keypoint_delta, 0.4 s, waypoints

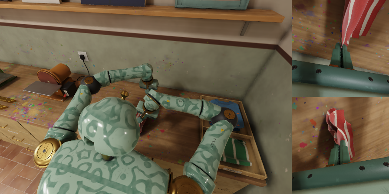R -23 605 479, -26 93 26, -91 -32 27, 2. L 28 601 682, 17 96 21, -95 10 29, 3. Base. Camera 738, -1 68 73, 100 1 0

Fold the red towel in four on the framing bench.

R539538488488496504496498502 L538536489498499501490501503 B500500500
